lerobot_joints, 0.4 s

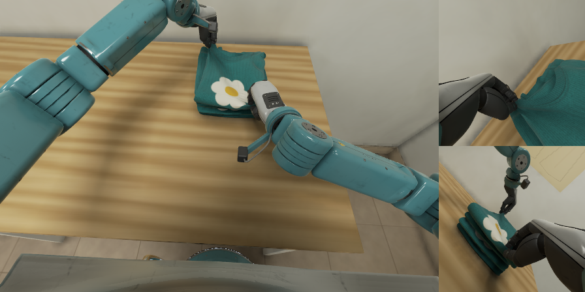R joints 50 32 -66 129 -11 -81 63, 513 -68 883, 51 7 -86, 84 18 51, 0, tips 18 43 122, 22 58 125, 4 56 124. L joints 80 11 -57 61 40 -61 26, 723 60 909, 13 -8 -99, -95 29 -15, 0, tips 13 -49 120, 23 -55 125, 6 -53 124. Torso joints 231. Base. Camera 168 3 1268, 51 2 -86, 5 -100 0
{"right_j1.pos": 49.8, "right_j2.pos": 32.0, "right_j3.pos": -66.1, "right_j4.pos": 129.4, "right_j5.pos": -11.3, "right_j6.pos": -80.7, "right_j7.pos": 62.8, "right_grip.pos": 0, "right_thumb_x.pos": 17.8, "right_thumb_y.pos": 42.7, "right_thumb_z.pos": 122.4, "right_index_x.pos": 21.6, "right_index_y.pos": 57.5, "right_index_z.pos": 125.3, "right_middle_x.pos": 3.9, "right_middle_y.pos": 56.0, "right_middle_z.pos": 124.3, "left_j1.pos": 80.3, "left_j2.pos": 11.3, "left_j3.pos": -56.5, "left_j4.pos": 61.1, "left_j5.pos": 40.5, "left_j6.pos": -60.7, "left_j7.pos": 25.8, "left_grip.pos": 0, "left_thumb_x.pos": 13.2, "left_thumb_y.pos": -48.8, "left_thumb_z.pos": 120.3, "left_index_x.pos": 22.8, "left_index_y.pos": -55.1, "left_index_z.pos": 125.4, "left_middle_x.pos": 6.1, "left_middle_y.pos": -52.9, "left_middle_z.pos": 123.9, "t1.pos": 230.6, "forward.pos": 0.0, "left.pos": 0.0, "turn_left.pos": 0.0}

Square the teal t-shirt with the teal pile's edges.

{"right_j1.pos": 49.4, "right_j2.pos": 32.1, "right_j3.pos": -66.3, "right_j4.pos": 129.4, "right_j5.pos": -11.8, "right_j6.pos": -80.5, "right_j7.pos": 63.0, "right_grip.pos": 11, "right_thumb_x.pos": 15.5, "right_thumb_y.pos": 32.9, "right_thumb_z.pos": 124.5, "right_index_x.pos": 20.9, "right_index_y.pos": 60.2, "right_index_z.pos": 125.3, "right_middle_x.pos": 4.1, "right_middle_y.pos": 60.9, "right_middle_z.pos": 125.3, "left_j1.pos": 80.3, "left_j2.pos": 11.3, "left_j3.pos": -56.5, "left_j4.pos": 61.1, "left_j5.pos": 40.4, "left_j6.pos": -60.6, "left_j7.pos": 25.8, "left_grip.pos": 0, "left_thumb_x.pos": 20.3, "left_thumb_y.pos": -75.9, "left_thumb_z.pos": 104.0, "left_index_x.pos": 18.6, "left_index_y.pos": -28.5, "left_index_z.pos": 111.3, "left_middle_x.pos": 5.0, "left_middle_y.pos": -43.2, "left_middle_z.pos": 118.0, "t1.pos": 230.6, "forward.pos": -0.2, "left.pos": 0.0, "turn_left.pos": 0.0}
